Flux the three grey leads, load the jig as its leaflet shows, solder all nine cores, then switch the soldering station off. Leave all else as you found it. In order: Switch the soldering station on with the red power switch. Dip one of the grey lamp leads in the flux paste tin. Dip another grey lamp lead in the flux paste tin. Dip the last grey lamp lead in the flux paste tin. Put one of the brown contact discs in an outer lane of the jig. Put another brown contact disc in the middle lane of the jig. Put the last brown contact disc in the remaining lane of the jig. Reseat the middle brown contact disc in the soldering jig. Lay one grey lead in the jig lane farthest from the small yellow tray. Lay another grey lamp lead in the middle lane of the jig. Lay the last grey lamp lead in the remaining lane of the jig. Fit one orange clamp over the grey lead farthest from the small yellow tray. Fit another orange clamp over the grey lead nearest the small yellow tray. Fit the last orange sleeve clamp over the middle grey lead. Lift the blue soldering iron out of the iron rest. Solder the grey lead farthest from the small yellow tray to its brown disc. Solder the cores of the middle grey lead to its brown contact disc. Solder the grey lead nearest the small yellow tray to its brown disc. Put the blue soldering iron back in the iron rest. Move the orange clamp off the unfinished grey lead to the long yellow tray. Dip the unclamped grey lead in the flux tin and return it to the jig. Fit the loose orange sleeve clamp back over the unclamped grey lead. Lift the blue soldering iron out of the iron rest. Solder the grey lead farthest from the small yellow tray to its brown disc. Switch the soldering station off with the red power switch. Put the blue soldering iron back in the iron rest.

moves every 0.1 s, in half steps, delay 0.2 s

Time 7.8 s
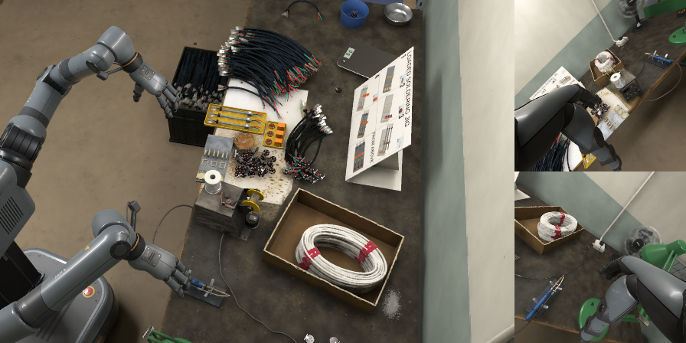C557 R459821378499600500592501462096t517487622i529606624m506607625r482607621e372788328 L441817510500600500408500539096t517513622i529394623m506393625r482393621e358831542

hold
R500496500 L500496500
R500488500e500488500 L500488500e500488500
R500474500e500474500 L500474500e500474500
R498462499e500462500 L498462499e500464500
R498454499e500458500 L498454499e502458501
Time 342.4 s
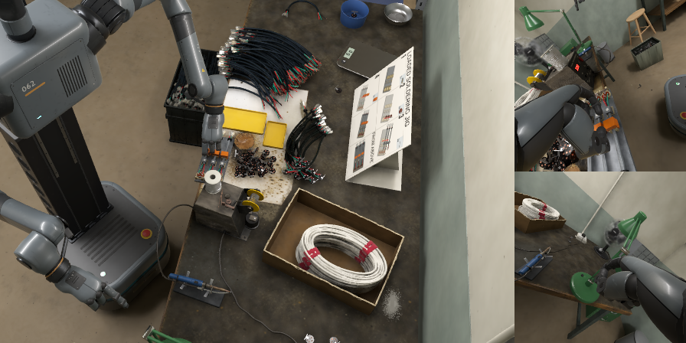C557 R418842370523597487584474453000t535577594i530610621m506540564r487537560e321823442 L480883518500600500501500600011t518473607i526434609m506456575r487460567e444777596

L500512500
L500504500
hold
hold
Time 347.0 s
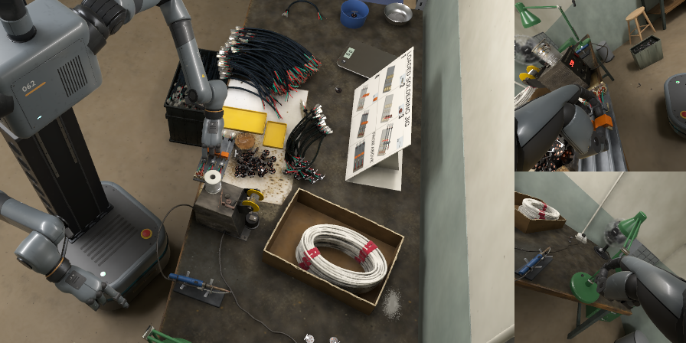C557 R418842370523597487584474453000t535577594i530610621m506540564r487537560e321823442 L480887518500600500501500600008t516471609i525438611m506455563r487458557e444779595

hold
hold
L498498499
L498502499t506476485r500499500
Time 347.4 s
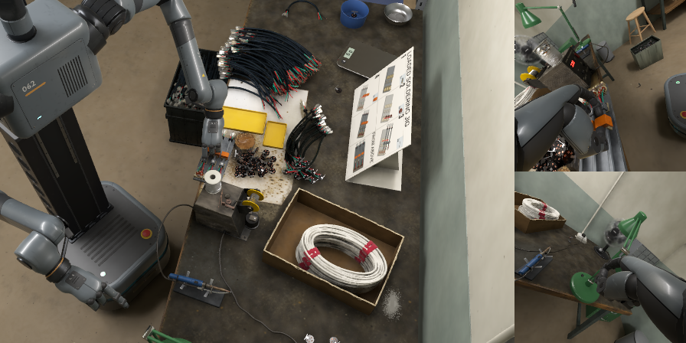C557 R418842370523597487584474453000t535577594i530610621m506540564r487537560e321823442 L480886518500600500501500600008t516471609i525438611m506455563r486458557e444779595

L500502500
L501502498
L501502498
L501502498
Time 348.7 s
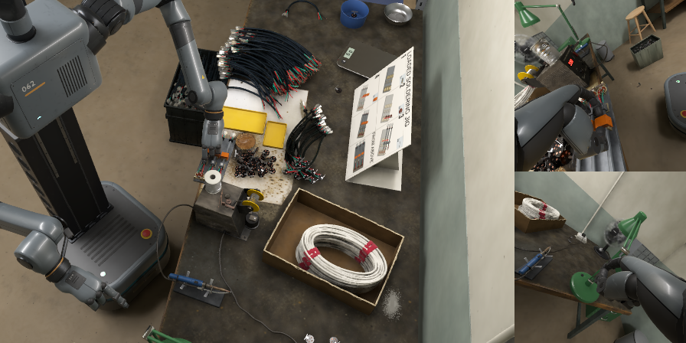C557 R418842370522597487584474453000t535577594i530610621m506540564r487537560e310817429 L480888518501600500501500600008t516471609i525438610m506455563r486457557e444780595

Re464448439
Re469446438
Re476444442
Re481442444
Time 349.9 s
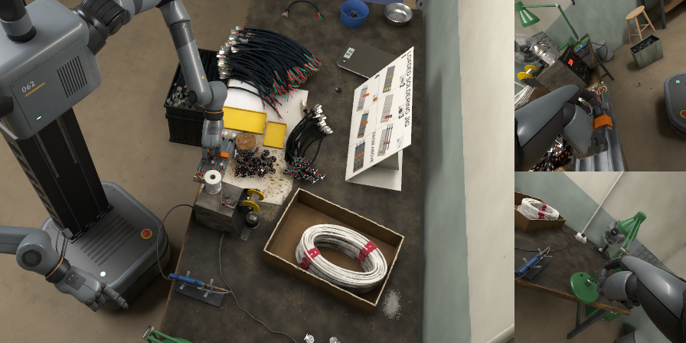C557 R418842370522597487584474453000t535577594i530610621m506540564r487537560e300782396 L480888518500600500501500600008t515471609i525438610m506455563r486457557e444780595

R514520569501486498500e503524509
R521524590500482500500e505538516
R522528601500480500500e509542517
R521528603501480498500e511542520
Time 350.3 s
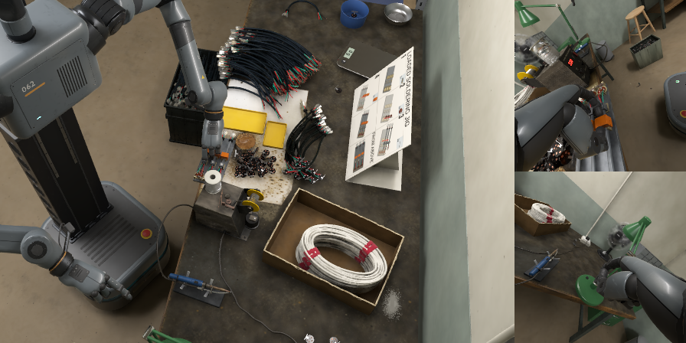C557 R420845380524596489587473459000t535577594i530610621m506540564r487537560e301785397 L480888518501600500501500600008t516471609i525438610m506455563r486457557e444780595

R521528603501480498500
R523528603501480498500
R523528601501478498500
R522530601501478498500
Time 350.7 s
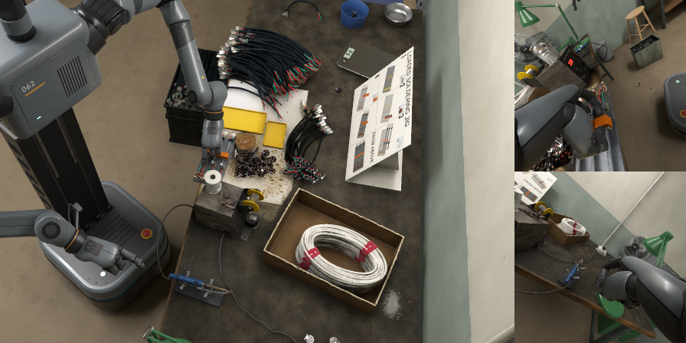C557 R425851402527596492592472472000t535577594i530610621m506540564r487537560e304795402 L480888518500600500501500600008t516471609i525438610m506455563r486457557e444780595

R522530601501480498500
R521528603500480500500e531540522 Lt508475485
R521528603500480500500e534536519
R522528601501480498500
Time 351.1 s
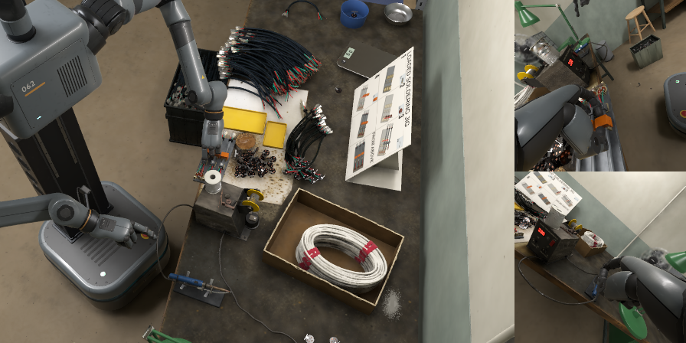C557 R430857424529596496595471487000t535577594i530610621m506540564r487537560e309804408 L480888518500600500501500600008t516471609i525438610m506455563r486457557e444780595

R522528601501478498500
R522528601501478498500
R522528601501480498500
R523528603501480498500
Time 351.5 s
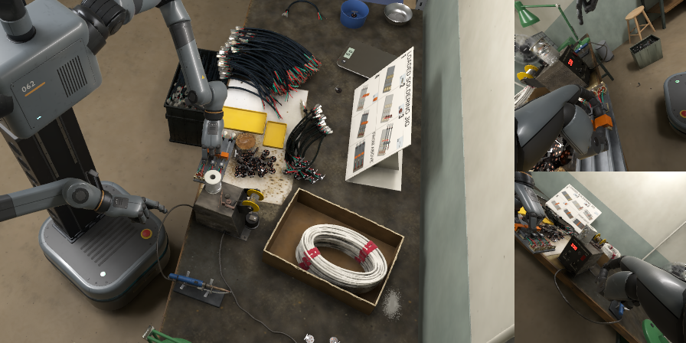C557 R435863446530595500595470502000t535577594i530610621m506540564r487537560e317812414 L480888518500600500501500600008t516471609i525438610m506455563r486457557e444780595

R523526603501480498500e548528527
R523528601501480498500e552526528
R529530597500480500500e555526538
R541532592500484500500e561526546
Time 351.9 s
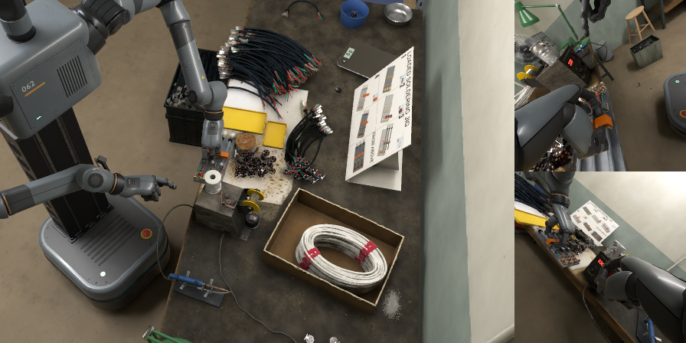C557 R440869468531595505594469516000t535577594i530610621m506540564r487537560e327819421 L480888518500600500501500600008t516471609i525438610m506455563r486457557e444780595

R553534581502490501500
R563536567502494499500
R566536551e571510547
R562536538500498500500
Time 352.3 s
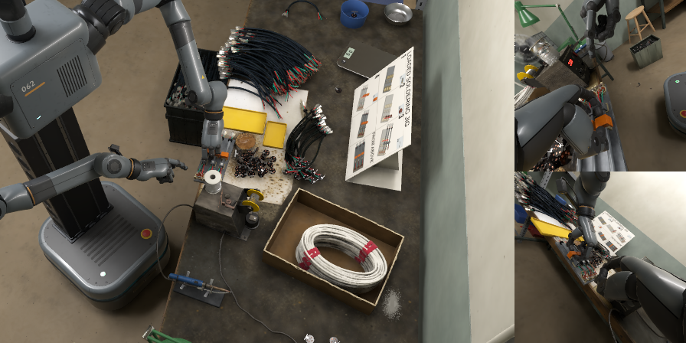C557 R448876485530595507592469525000t535577594i530610621m506540564r487537560e338823429 L480888518500600500501500600008t516471609i525438610m506455563r486457557e444780595

R551534526
R537528517
R520518508
R508508502
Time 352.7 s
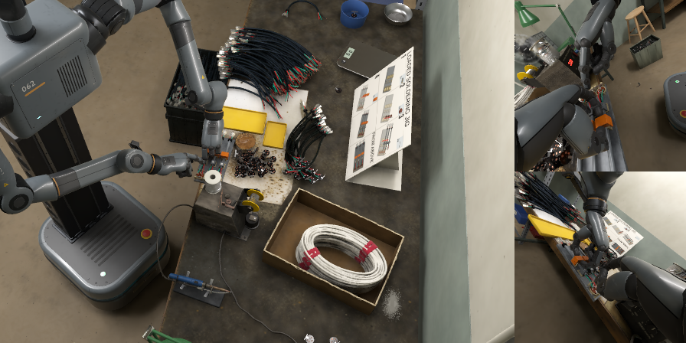C557 R462884495530595508591469526000t535577594i530610621m506540564r487537560e353825440 L480888518500600500501500600008t516471609i525438610m506455563r486457557e444780595

hold
hold
hold
R503504497500492500500
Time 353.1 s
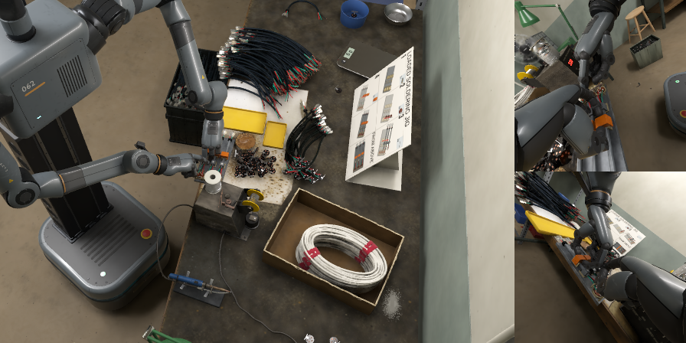C557 R464886496530595508591469526000t535577594i530610621m506540564r487537560e354825442 L480888518500600500501500600008t517471609i525438610m506455563r486457557e444780595

R507506492501484498500
R510510486501478498500
R510512486501474498500
R509512490502478499500
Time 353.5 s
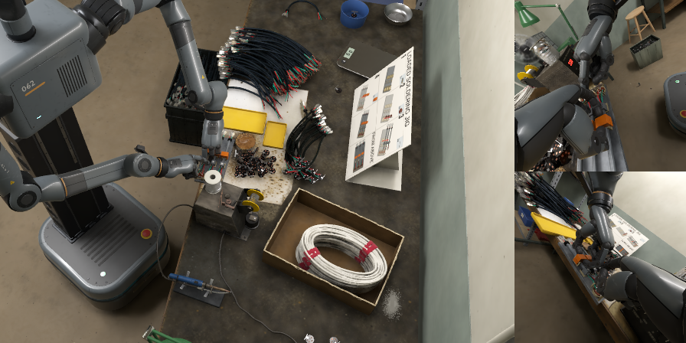C557 R465887494530595511588468535000t535577594i530610621m506540564r487537560e358823436 L480888518500600500501500600008t517471609i525438610m506455563r486457557e444780595

R508514494502484501500
R506516502500492500500
R503516505
hold
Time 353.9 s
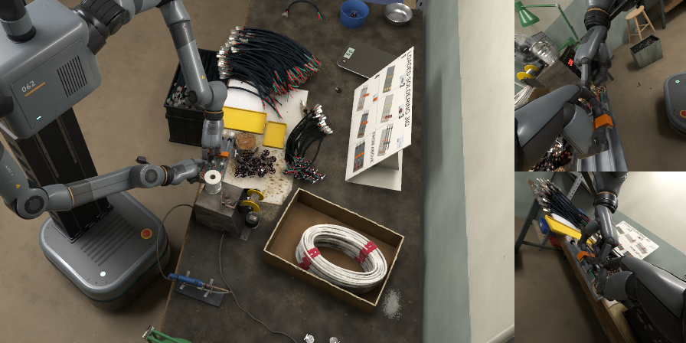C557 R467890493529594516583467545000t535577594i530610621m506540564r487537560e364821432 L480888518500600500501500600008t517472609i525438610m506455563r486457557e444780595

R500502500
hold
hold
hold
R499502502
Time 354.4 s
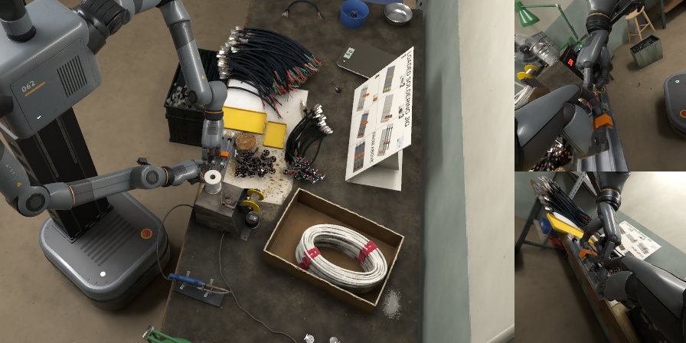C557 R467892493529594516583467545000t535577594i530610621m506540564r487537560e363821433 L480888518500600500501500600008t517472609i525438610m506455563r486457557e444780595

R501506502
R504508501
R502510501
R500510500
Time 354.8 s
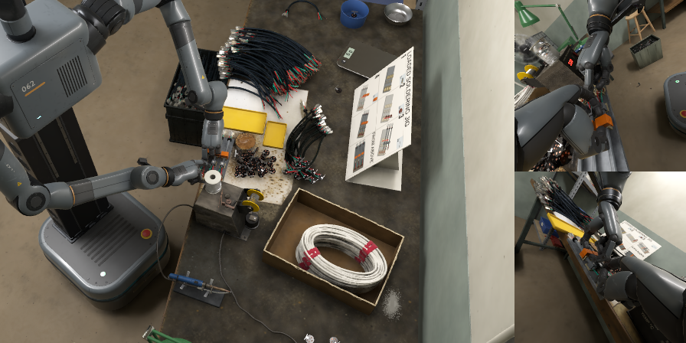C557 R467893494529594516583467545000t535577594i530610621m506540564r487537560e364821434 L480888518500600500501500600008t517472609i525438610m506455563r486457557e444780595

R501510498
R500500500 L500500500
R500498500
Ri500498501
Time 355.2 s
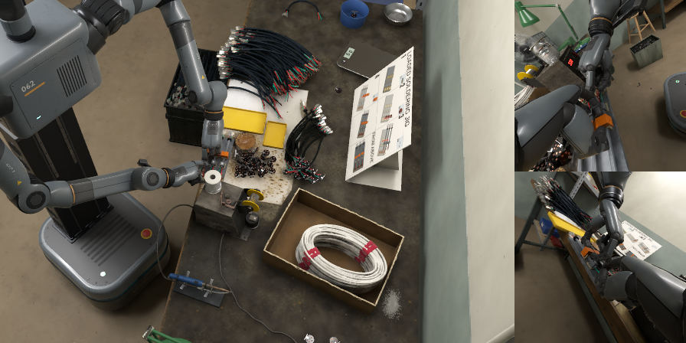C557 R467894494530594516582466545000t535577594i530611620m506540564r487537560e363822436 L480888518501600500501500600008t517472609i525438610m506455563r486457557e444780595

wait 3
Ri500498501
R498498499
R496496499501500502500
R496498499
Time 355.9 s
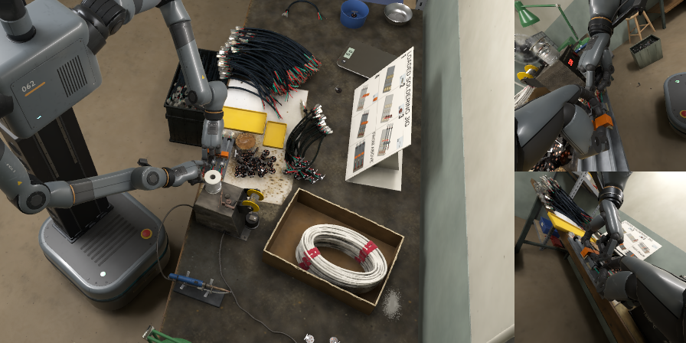C557 R467893494530594516583467545000t535577594i530610621m506540564r487537560e363822435 L480888518500600500501500600008t517472609i525438610m506455563r486457557e444780595

R498502499i500500499
R498506501i500501499
R499506502
R500506500i500501500
